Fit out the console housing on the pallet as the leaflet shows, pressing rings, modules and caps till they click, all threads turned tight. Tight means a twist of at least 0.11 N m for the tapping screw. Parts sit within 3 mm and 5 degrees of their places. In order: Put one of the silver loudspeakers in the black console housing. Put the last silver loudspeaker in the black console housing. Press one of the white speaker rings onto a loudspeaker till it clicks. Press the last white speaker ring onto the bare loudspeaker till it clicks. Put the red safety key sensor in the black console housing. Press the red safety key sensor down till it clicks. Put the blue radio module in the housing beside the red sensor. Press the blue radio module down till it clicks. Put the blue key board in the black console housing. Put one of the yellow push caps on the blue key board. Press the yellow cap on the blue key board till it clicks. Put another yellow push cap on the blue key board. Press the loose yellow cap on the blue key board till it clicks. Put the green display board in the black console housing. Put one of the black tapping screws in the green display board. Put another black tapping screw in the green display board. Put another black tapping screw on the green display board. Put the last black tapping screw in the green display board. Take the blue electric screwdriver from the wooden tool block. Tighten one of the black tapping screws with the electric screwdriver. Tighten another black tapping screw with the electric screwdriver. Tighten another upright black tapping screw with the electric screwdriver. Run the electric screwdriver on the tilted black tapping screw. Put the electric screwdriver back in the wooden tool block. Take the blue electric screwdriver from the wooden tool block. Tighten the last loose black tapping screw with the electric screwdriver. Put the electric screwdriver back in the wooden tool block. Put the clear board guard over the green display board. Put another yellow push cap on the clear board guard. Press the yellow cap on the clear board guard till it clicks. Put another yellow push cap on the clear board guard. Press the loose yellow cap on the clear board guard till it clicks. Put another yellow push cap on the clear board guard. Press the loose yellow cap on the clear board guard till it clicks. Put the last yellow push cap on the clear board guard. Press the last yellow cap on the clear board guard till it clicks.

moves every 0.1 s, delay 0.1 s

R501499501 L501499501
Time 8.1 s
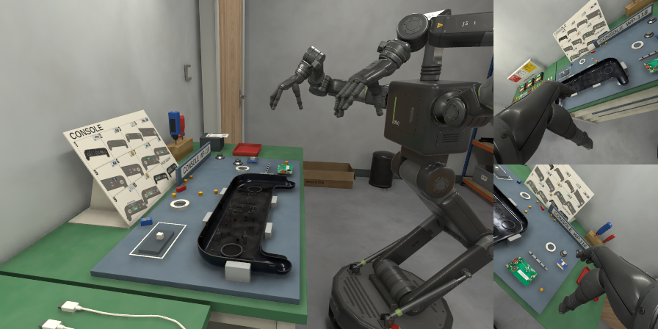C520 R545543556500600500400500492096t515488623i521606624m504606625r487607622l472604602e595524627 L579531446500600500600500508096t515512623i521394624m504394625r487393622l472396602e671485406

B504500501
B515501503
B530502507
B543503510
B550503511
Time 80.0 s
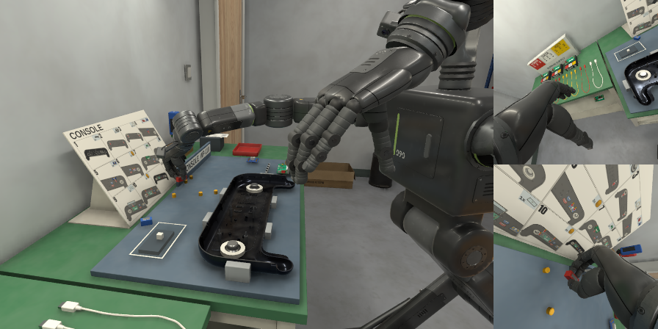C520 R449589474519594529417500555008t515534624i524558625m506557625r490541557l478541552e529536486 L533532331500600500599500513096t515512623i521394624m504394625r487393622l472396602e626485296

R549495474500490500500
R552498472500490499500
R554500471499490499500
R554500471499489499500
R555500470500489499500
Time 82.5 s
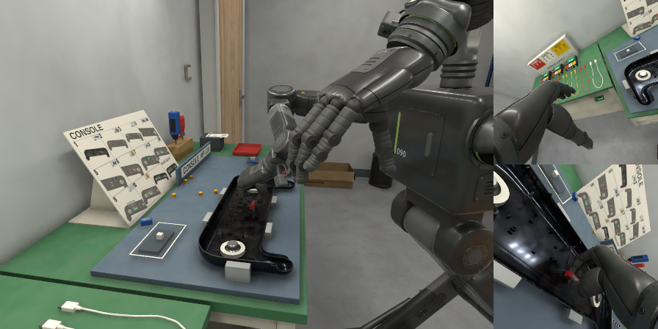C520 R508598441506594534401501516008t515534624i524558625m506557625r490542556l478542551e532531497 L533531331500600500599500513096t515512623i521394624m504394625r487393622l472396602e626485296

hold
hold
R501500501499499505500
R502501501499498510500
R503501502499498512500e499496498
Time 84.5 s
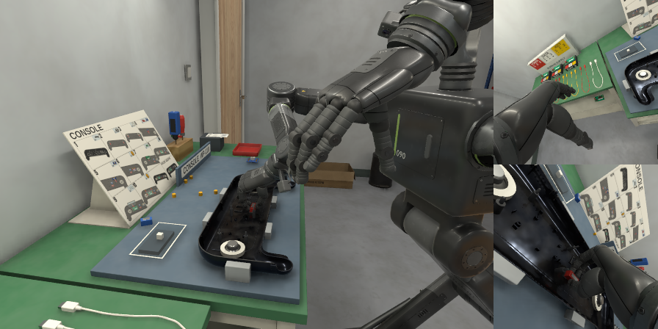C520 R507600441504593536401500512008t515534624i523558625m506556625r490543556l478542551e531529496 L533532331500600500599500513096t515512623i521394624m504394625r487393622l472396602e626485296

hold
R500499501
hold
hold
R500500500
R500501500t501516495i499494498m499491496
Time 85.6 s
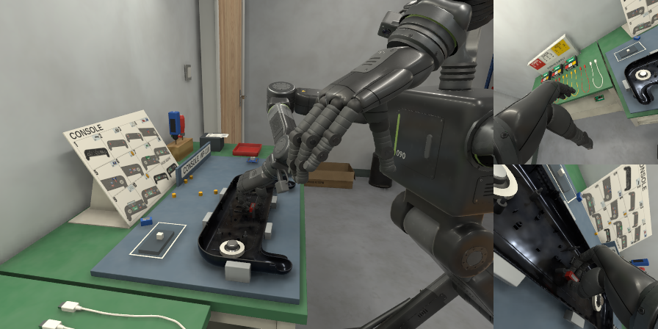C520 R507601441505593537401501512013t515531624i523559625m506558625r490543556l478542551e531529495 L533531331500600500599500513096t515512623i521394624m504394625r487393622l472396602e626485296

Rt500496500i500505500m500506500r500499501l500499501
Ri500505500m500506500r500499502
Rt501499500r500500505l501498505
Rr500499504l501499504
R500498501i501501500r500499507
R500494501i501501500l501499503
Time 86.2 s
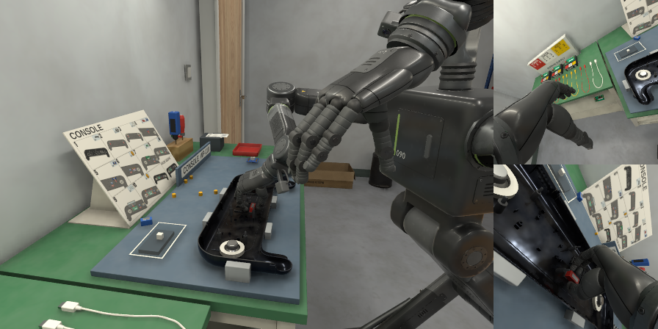C520 R507601441505593537401501512022t515528624i523565625m506565625r490542560l478540555e531529495 L533531331500600500599500513096t515512623i521394624m504394625r487393622l472396602e626485296

R500489501r500499504
R501487501r500500502l500499502
R501487502499500501500t500503500i500498500m500497500l500500502
R501491503494500501500t500505500i500496500m500495500
R501496504488501502500m500495500
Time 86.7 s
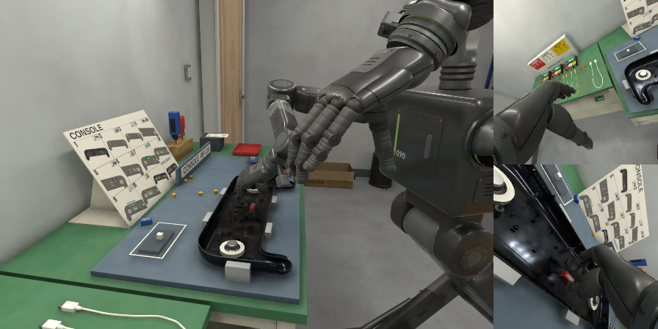C520 R507596441505593537401500512021t515529624i524565625m506564626r490540566l479539558e532526496 L533532331500600500599500513096t515512623i521394624m504394625r487393622l472396602e626485296

R502500505483501502500t500504500i500496500m500494500
R503501506482500502500t500504500i500496500m500495500
R502501505483500502500t500504500i500496500m500494500
R502500504485500502500t500504500i499495500m500494500
R502500503488500502500t500504500i499495500m500495499
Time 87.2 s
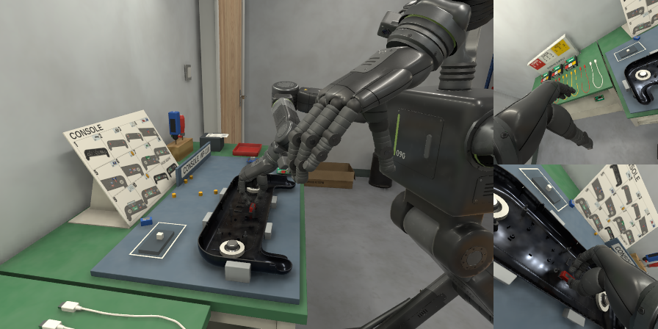C520 R508596442501600509401500513005t515536624i524558625m506555626r490540566l479539559e538529512 L533531332500600500599500513096t515512623i521394624m504394625r487393622l472396602e626485296

R502500502492500501500t499504500i500495500
Rt499504500i500495500
R500499501499500500500t500501500i500499500
Rt501506498i499497499m500496499r500500499
Rt501513495i498494497m500493497r500500497l501501498
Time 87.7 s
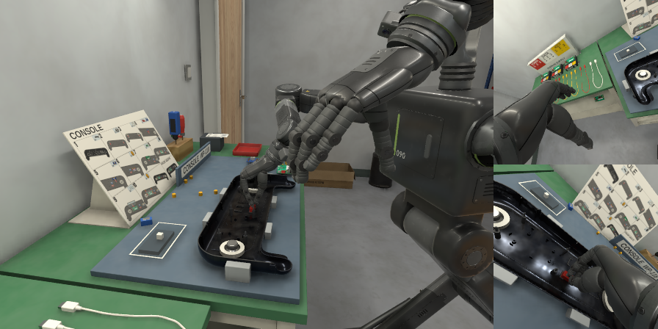C520 R508596442500600500401500513000t515541625i524552625m506551625r490540566l479539559e541531516 L533531332500600500599500513096t515512623i521394624m504394625r487393622l472396602e626485296

Rt502519492i498491496m499491495
R500500501t501511496i499495498m499495497r500500497l501501497
R500504500t500502500i500499500m500499500r500500497
R500508500i499500500r500500497l500500498
R501510500t500502499i500499500r500500497l500500498
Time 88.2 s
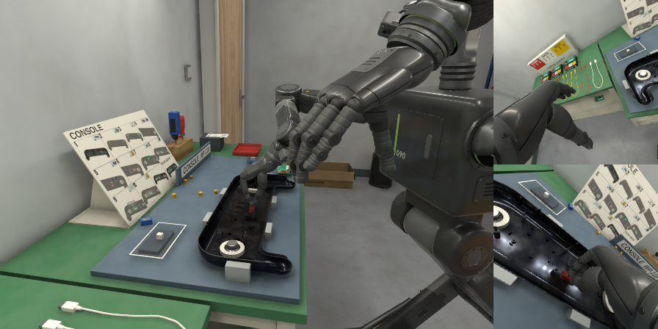C520 R508597442500600500401500513000t515542624i523551625m506550625r490541562l479540556e541531516 L533531332500600500599500513096t515512623i521394624m504394625r487393622l472396602e626485296

R501512501r500501498
R501513501t501507497i500499499m500498499r500501500
R502514501t501515494i499496498m500496497r500501500
Rt502521491i498494497m499493496r500501499l500501499
R502514501t502521492r500501498l500501498
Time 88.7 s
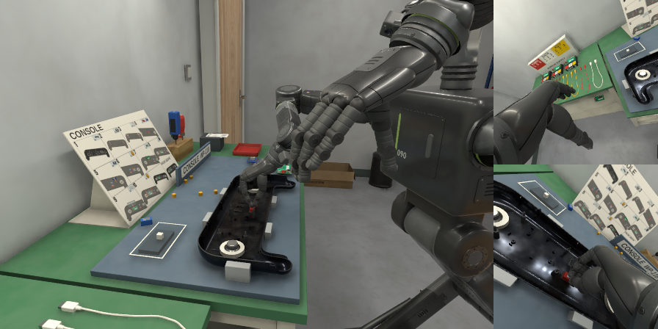C520 R508598442498600499401498513000t515540624i523549624m506547623r490541560l479540554e540532516 L533531332500600500599500513096t515512623i521394624m504394625r487393622l472396602e626485296

Rr500501497
Rl500501498
Rr499501498
R502514502
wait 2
R502509502
R502505502
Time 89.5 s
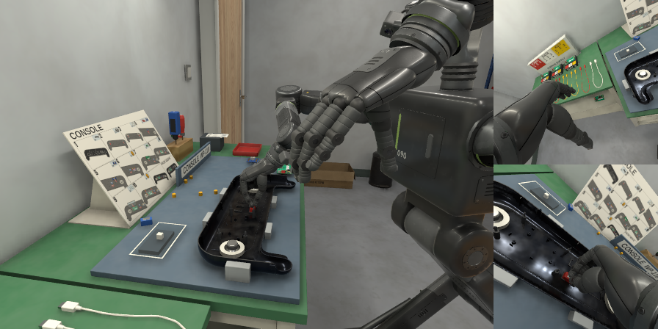C520 R508598442498600499401498513000t514541624i522550624m505547623r490543556l478542551e540532516 L533531331500600500599500513096t515512623i521394624m504394625r487393622l472396602e626485296

R502500502
R502495503m500494497
R501487505500499500500t501509496i500500499m501501499r500499502l500499501
R501480510500498500500t500490500i501513501m501516501r501496504l501497503
R501475523500496500500t500477501i502522501m501521501r500498508l501498507
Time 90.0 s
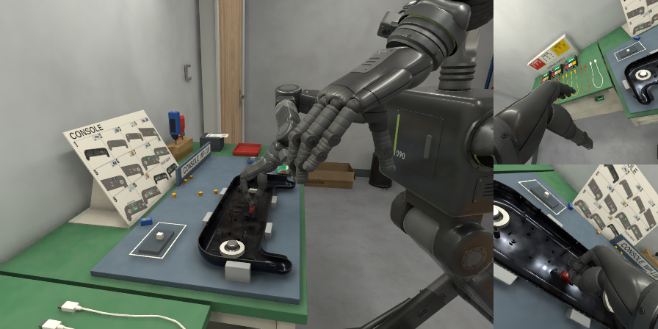C520 R508595443500600500401500512000t515544623i523552624m506550624r490542557l478541552e542530518 L533531331500600500599500513096t515512623i521394624m504394625r487393622l472396602e626485296

R501473535500494500500t500476501i502520501m500522501r500499507e531486537
R502472543500492500500i500512500l500500504e541487544
R502471545500492500500t500494500r500500502
R502471546500492500500l500500501
R502471545500492500500r500500501
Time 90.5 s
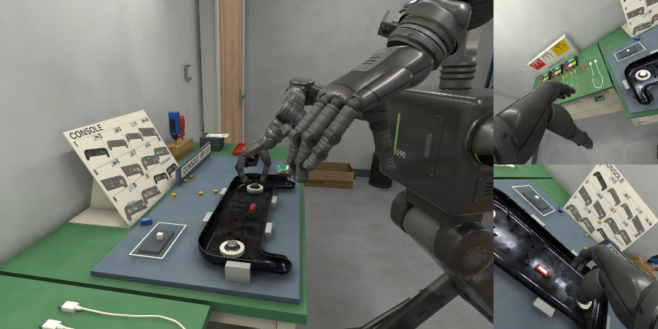C520 R509581461500600500400500501040t515520624i524574625m506574625r490540565l478539559e562525538 L533531332500600500599500513096t515512623i521394624m504394625r487393622l472396602e626485296

R501471543500492500500
R501473540500493500500
R501479532501494500500
R501485522501496500500
R500492511
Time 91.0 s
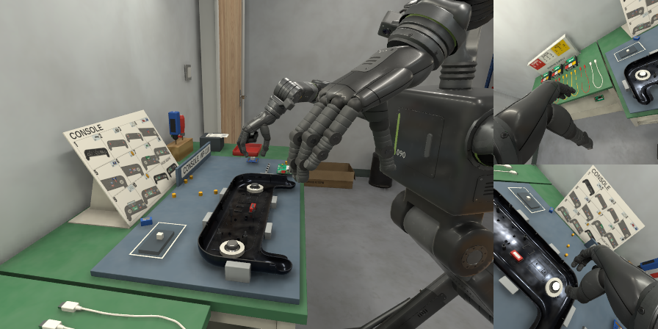C520 R510569480499600500401499489040t515519624i524574625m506574625r490540566l478539559e580528549 L533531332500600500599500513096t515512623i521394624m504394625r487393622l472396602e626485296

R499497504500499500500
hold
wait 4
R500500499
hold
R499500499
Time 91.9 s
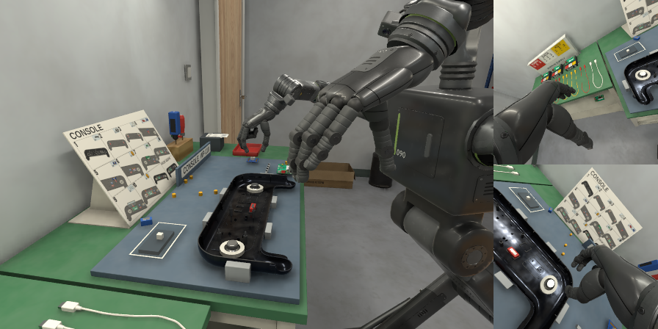C520 R510568482499600500401499487040t515519624i524574625m506574625r490540566l478539559e581528549 L533531332500600500599500513096t515512623i521394624m504394625r487393622l472396602e626485296

hold
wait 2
B500500498
B500499491
B500498480
B501496469
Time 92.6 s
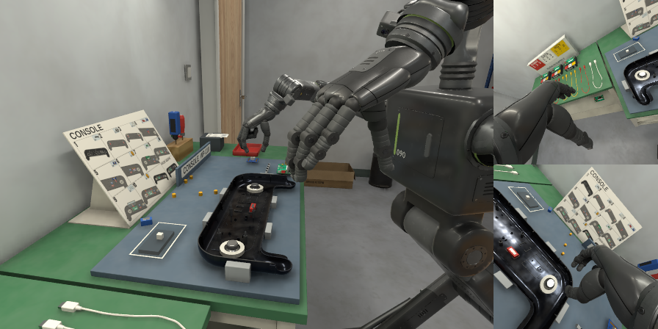C520 R510568483499600500401499488040t515519624i524574625m506574625r490540566l478539559e582528549 L532531333500600500599500512096t515512623i521394624m504394625r487393622l472396602e625485296

B501495460
B501494451
R500500500 B501493443
B501492436
B501492431
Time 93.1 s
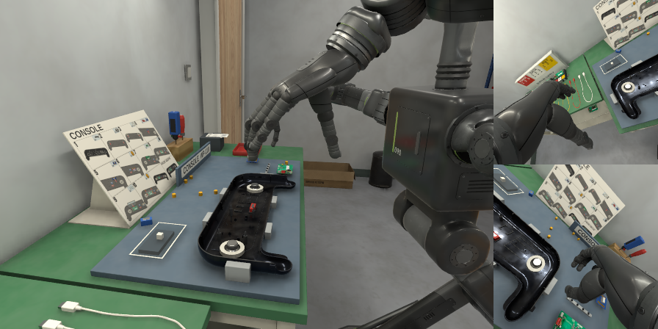C520 R521568503499600500400499505040t515519624i524574625m506574625r490540566l478539559e603528557 L519531351500600500600500495096t515512623i521394624m504394625r487393622l472396602e604485300

B501491425
B501490423
B501490419
B501490419
B501491421
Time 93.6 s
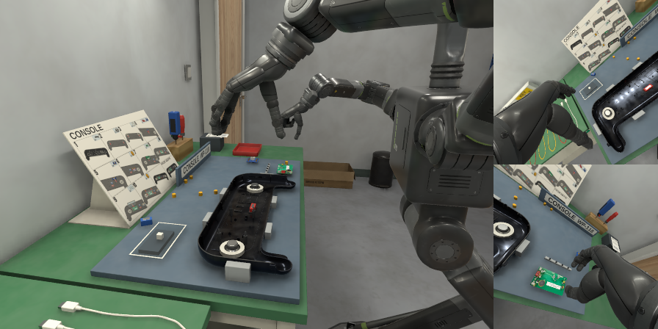C520 R549568533499600500405499532040t515519624i524574625m506574625r490540566l478539559e642528562 L504531388500600500595500468096t515512623i521394624m504394625r487393622l472396602e572485315

B501491424
B501491428
B501492433
B500493438
B500493445
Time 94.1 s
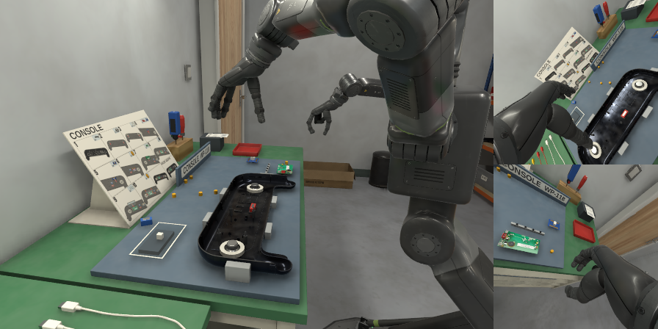C520 R583568554499600500418499557040t515519624i524574625m506574625r490540566l478539559e681528556 L499531428500600500582500443096t515512623i521394624m504394625r487393622l472396602e544485338

B501494455
B501496464
B500497474
B500498484
hold
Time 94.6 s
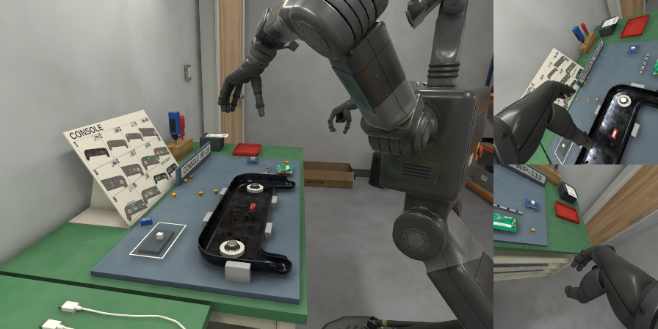C520 R605568562499600500428499570040t515519624i524574625m506574625r490540566l478539559e702528548 L502531451500600500572500430096t515512623i521394624m504394625r487393622l472396602e532485355

hold
B500500500
Lm500502500
Li498500500m500519499r500511501l500502501
Li496500500m500544485r500542494l502524507
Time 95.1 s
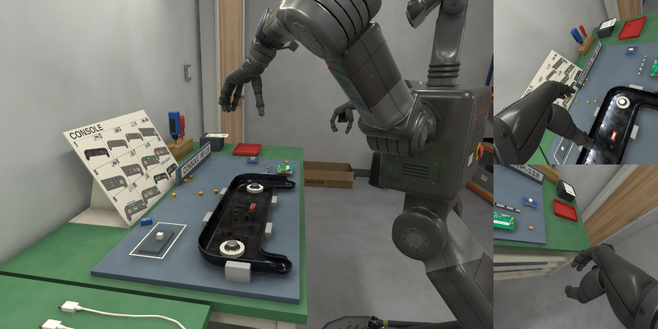C520 R607568562499600500429499571040t515519624i524574625m506574625r490540566l478539559e703528547 L502531452500600500571500429096t515512623i521394624m504394625r487393622l472396602e531485356

Li495500500m501554462r502563467l506554496
Lm502540457r503550448l507560468
Li498500500m502517470l505537455
Lm501504488l501510465
Lm500501494l500500486
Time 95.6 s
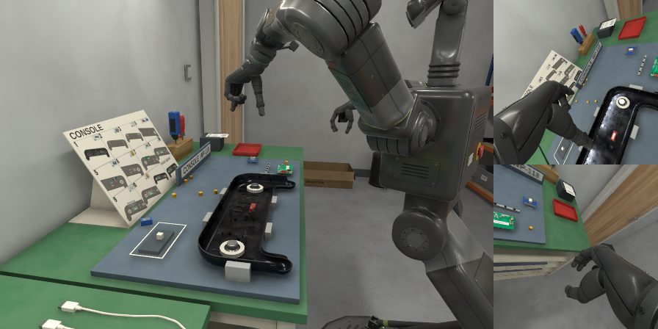C520 R607568562499600500429499571040t515519624i524574625m506574625r490540566l478539559e703528547 L502531452500600500571500429071t515512623i516396624m506456582r490461574l479462576e531485356

Li500501500m500500495r500499495l500499494
L494504495500497500500t500494501i500506501
L486510487500493500500t500489501i500511501
L475519484500488500500t500488501i500514501
L467527486500484500500t500487500i500514500
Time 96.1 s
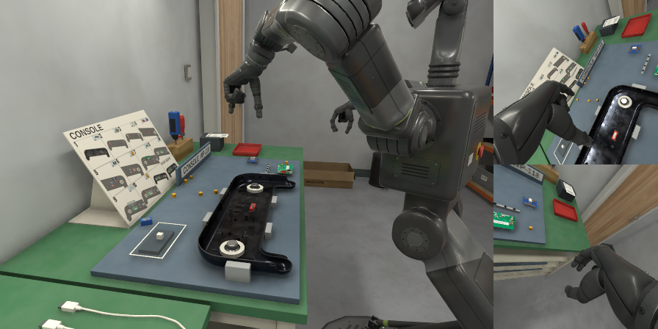C520 R607568562499600500429499571040t515519624i524574625m506574625r490540566l478539559e703528547 L500533450500600500574500432062t515506624i515402625m506456574r490460566l479461560e531486355

L463532488500482500500t500488500i500513500
L461534489500481500500t500487500i500513500
L461534490500482500500t500488500i500505500
L461533490499482501500t500496500i500505500
L461534489499481501500t500498500
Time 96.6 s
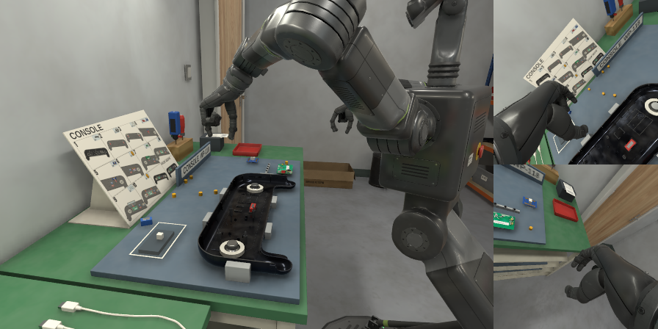C520 R607568562499600500429499571040t515519624i524574625m506574625r490540566l478539559e703528547 L482548444501600500590499457033t515487624i516422625m506456574r490460566l479461560e527489357

L461533487500481501500t500498500
L461533486500481500500t500497500
L460533485500480500500t501489498i501512498m500500499r500500499l500500499
L460533485500481501500t500498500i500501500m500500501r499500500l501500500
L461533485500481501500t500490499i500508499m500500499r500500499l500500499
